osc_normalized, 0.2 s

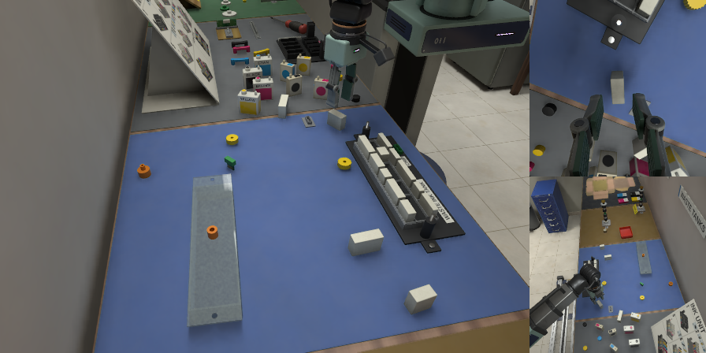R 422 -460 78, 0 0 -100, 49 -87 0, 34. Base. Camera 1093 -734 480, -74 11 -66, 17 98 -2

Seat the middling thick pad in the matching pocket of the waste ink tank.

[0.000, 0.000, 0.000, 0.000, 0.000, 0.000, 0.29, 0.000, 0.000, 0.000]
